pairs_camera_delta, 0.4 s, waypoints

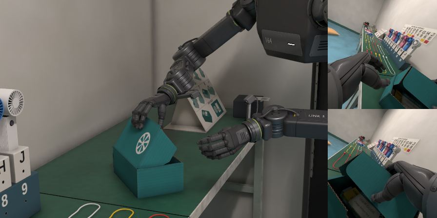R -41 56 1497, -20 96 -21, -67 -29 -69, 60, tips 13 3 105, 18 76 106, 3 76 106, -10 76 102, -23 75 92. L 104 87 1377, -90 25 36, 31 -23 92, 26, tips 13 -20 104, 18 -59 105, 4 -58 105, -11 -59 102, -23 -61 91. Base. Camera 1369, -1 -97 -24

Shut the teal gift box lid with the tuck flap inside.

R: position x=+5 y=+32 z=+10 rotation rx=+4.0 ry=+1.2 rz=-4.1 grip=+1 thumb thumb_x=+0 thumb_y=-1 thumb_z=+0 middle middle_x=+0 middle_y=+0 middle_z=+0 ring ring_x=+0 ring_y=+0 ring_z=+0 little little_x=-1 little_y=+3 little_z=-1 | L: position x=+0 y=+0 z=+0 grip=+1 thumb thumb_x=+0 thumb_y=+0 thumb_z=+0 index index_x=+0 index_y=-1 index_z=+0 middle middle_x=+0 middle_y=+0 middle_z=+0 ring ring_x=+0 ring_y=+0 ring_z=+0 little little_x=+0 little_y=-1 little_z=+0 | base forward=+0 left=+0 turn_left=+0.0
